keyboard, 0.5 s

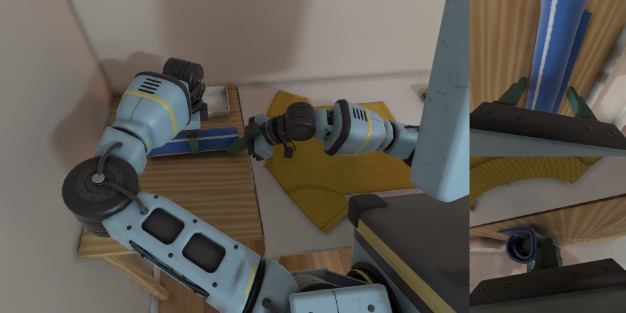R -10 575 457, -78 61 11, -4 13 -99, 0. L -115 565 490, -1 100 3, -11 -3 99, 80. Base. Camera 612, 0 80 60, 100 0 0

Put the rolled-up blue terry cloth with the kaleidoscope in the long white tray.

L> d1 f6 s5 i28 j3
